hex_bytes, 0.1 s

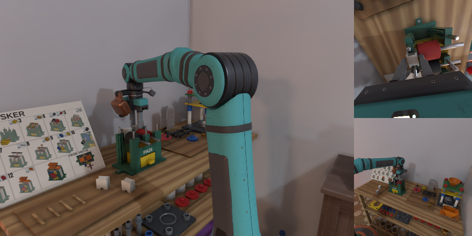R -176 305 1025, 0 100 -1, 77 -1 -64, 33. Base. Camera 464, 0 26 97, 100 0 0

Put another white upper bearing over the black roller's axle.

7FC801792800800800A4D800800800
